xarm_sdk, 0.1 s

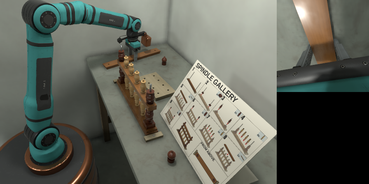R 618 395 14, 0 -1 -100, -36 93 -1, 54. Camera 413 -864 718, 15 78 -61, 98 -19 0
arm.set_servo_cartesian([617.7, 394.7, 13.8, -179.7, -0.3, -158.9])
arm.set_gripper_position(415)

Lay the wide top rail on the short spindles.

arm.set_servo_cartesian([618.4, 394.6, 22.2, -179.7, -0.3, -158.9])
arm.set_gripper_position(338)
